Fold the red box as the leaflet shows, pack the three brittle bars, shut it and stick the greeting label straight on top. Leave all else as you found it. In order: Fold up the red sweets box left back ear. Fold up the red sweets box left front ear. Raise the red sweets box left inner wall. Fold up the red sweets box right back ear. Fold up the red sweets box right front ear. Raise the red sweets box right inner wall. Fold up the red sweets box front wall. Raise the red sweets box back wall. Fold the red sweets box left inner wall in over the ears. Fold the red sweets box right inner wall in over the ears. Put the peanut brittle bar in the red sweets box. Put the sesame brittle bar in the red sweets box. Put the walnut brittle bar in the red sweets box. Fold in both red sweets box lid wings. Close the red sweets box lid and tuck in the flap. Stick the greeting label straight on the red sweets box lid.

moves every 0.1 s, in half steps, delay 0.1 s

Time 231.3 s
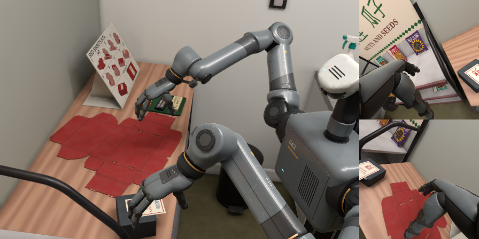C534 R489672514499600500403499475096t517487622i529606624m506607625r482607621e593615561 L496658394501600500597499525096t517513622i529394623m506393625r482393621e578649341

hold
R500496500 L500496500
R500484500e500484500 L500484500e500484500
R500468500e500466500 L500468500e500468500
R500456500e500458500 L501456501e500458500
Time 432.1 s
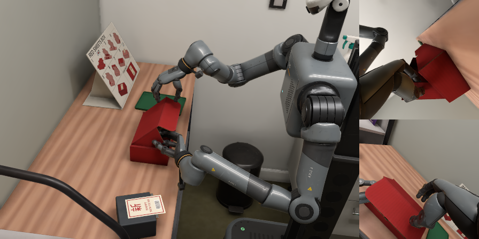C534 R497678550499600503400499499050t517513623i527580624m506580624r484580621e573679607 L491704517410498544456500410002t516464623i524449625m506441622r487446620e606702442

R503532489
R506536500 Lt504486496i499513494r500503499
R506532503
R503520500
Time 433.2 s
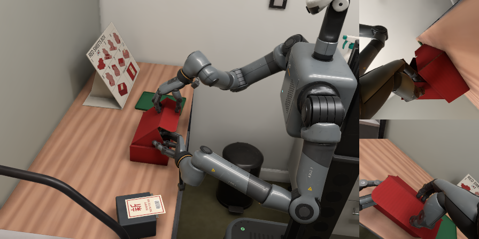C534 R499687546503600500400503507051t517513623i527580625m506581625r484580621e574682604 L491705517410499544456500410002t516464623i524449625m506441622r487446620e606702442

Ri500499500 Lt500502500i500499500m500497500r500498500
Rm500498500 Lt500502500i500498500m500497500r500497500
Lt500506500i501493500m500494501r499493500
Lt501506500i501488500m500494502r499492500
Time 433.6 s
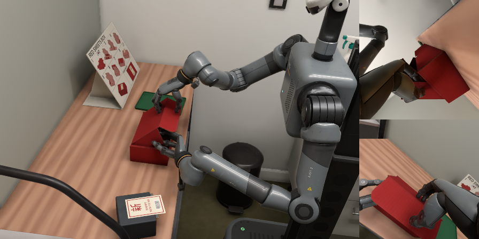C534 R499687546503600500400503507051t517513623i527580625m506580625r484580621e574682604 L491705517410499544456500410008t516467623i524446625m506438623r486443620e606702442

Lt501504500
Lm500499501r500497501
Lm500502500r500498501
Ri500499499
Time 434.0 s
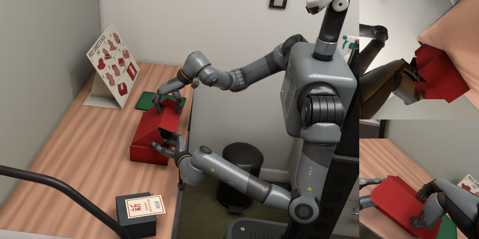C534 R499687546503600500400503507050t517513623i527580625m506580625r484580621e574682604 L491705517410499544456500410021t517471623i525435625m506433624r486436620e606702442

hold
hold
L520506497
L542510494
L556508488
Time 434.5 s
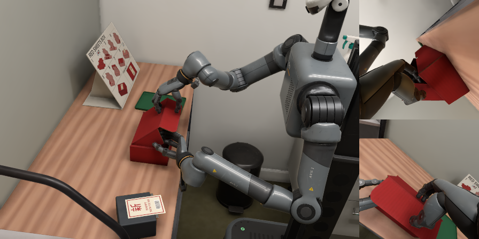C534 R498687547504600500400504507050t517513623i527580624m506580625r484580621e574682604 L492706516410499544456500410020t517472623i525435625m506435624r486435621e607702442

L558504478
L535500450
Ri500500501m500499499 L507496426499500499500t500503500i500497500m500497500r500497500
L490492432497498486500t500508500i501492500m500492500r499492500
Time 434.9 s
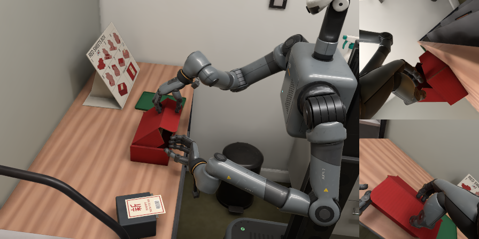C534 R499687547504600500400504507050t517513623i527579624m506580625r484580621e574682604 L503706510410499544456500410020t517472623i525435625m506435624r486435621e619700439

Rm500500499 L482492449495494470500t500509500i501491500m500491500r499491500
L475490462495492465500t500507500
Rm500501501 L471490469495490465500
L464492479494492466500
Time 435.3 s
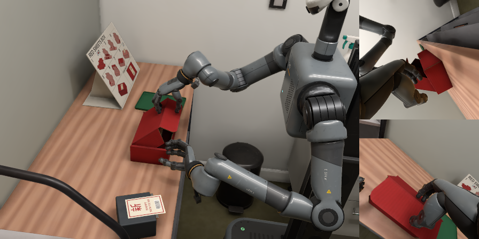C534 R499687546504600500400504507050t517513623i527580625m506580624r484580621e574682604 L499705497411520540460506408038t517481624i526426625m506426624r485425621e617696431

L459494488495492465500
L455496498495492465500
L453498505495492465500
L453498511494492463500
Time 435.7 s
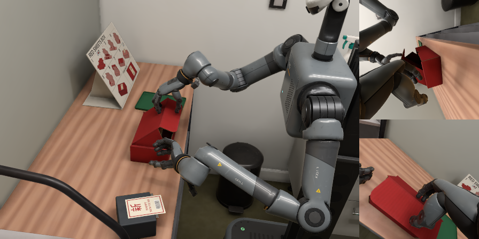C534 R499687546504600500400504507050t517513623i527580625m506580625r484580621e574682604 L491705495416542534467511406040t517481624i526425625m506425624r485425621e604692425

L451498511494492463500
Ri500500499 L445502511495492465500
L438506512495494465500
L432508515495496465500
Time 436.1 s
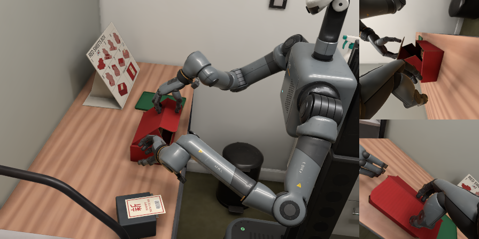C534 R499687546504600500400504507051t517513623i527580625m506580625r484580621e574682604 L479706497431567527477515404040t517481624i526425625m506425624r485425621e586688426

Ri500499500 L430508515495496465500
L432508518495496465500
L438508526497496463500
L454510542495496465500
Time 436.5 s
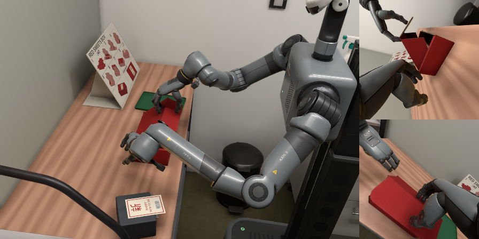C534 R499687546504600500400504507050t517513623i527580624m506580625r484580621e574682604 L464709500451584523484517403040t517481624i526425625m506425624r485425621e565681434

Rm500500499 L468510556495496465500
R501500501 L484510565495496465500
Ri500500501 L495508568495496465500
L498508568495496465500
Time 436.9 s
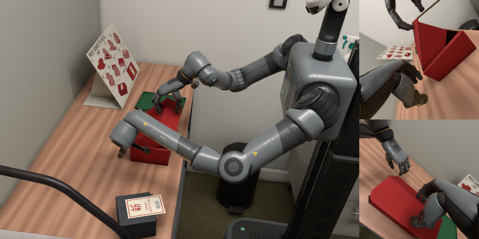C534 R499687546504600500400504507050t517513623i527580624m506580624r484580621e574682604 L459712511473594519490517402040t517481624i526425625m506425624r485425621e549673449

L498510568495496468500
Rm500500501 L502512566497498480500
L508514564
L522520555
